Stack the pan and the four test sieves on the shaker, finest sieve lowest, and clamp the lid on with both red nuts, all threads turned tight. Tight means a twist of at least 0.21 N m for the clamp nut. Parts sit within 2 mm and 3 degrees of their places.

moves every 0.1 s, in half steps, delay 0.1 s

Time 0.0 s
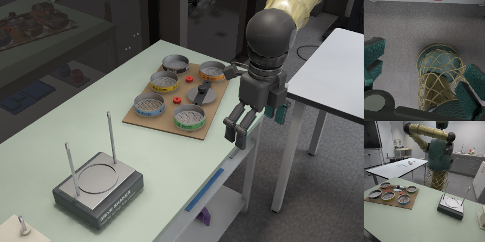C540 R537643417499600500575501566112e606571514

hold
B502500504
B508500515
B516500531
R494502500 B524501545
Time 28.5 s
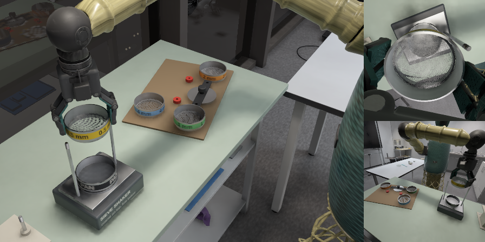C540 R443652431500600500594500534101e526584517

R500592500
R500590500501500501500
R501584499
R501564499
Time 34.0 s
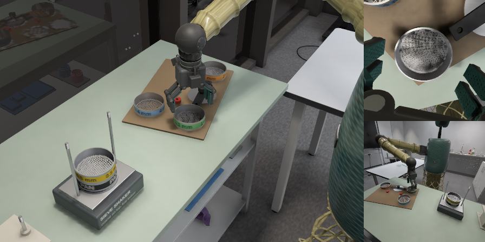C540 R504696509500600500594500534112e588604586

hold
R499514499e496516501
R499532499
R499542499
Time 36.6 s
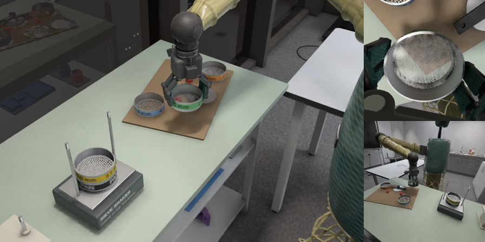C540 R499683503500600500594500534101e584599583

R449428433
R449428433
R449430433
R447430431
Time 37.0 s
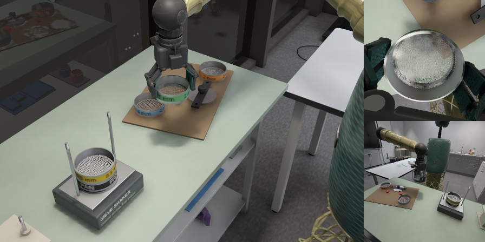C540 R489667490501600500594499534101e572589573

R446434430
R446440427
R442450423e439478434
R439458420e434486430
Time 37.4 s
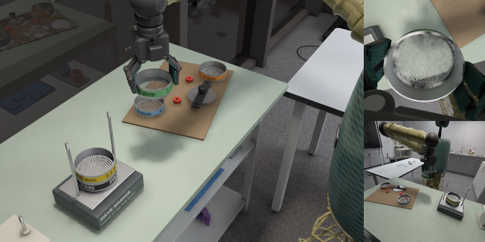C540 R477652474501600500594499534101e559581560

R436470417
R436480414
R435490413
R432494413
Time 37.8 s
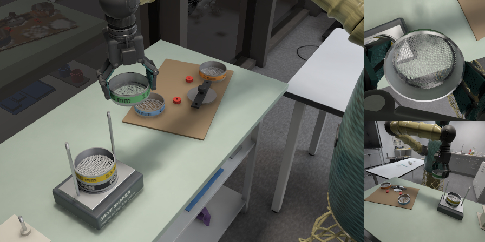C540 R463645456501600500594499534101e544578543

R433498414
R436500417
R449502433
R464502451
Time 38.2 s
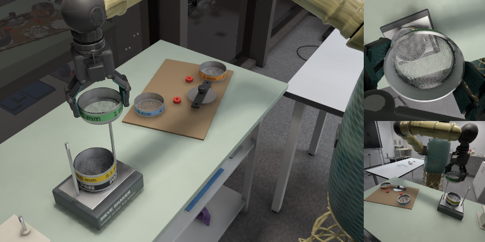C540 R449644438501600500594499534101e531579523

R482498479
R494498494500500503500
hold
hold
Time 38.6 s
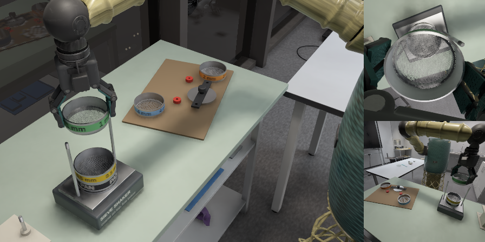C540 R444644431500600500594500534101e527580516

hold
hold
R501498501
R503500503
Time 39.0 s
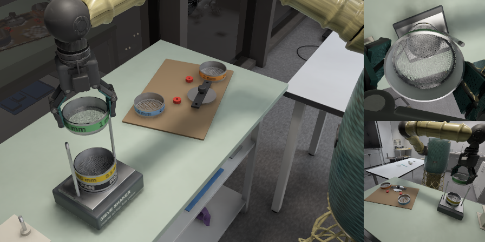C540 R444645431500600500594500534101e528580516

R501500501
hold
hold
R500518500
R500542500
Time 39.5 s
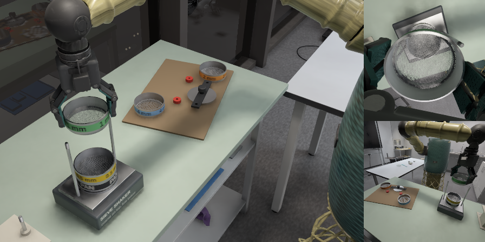C540 R444645431500600500594500534101e528580517

R500570500
R501588499
R500596497
R499592499
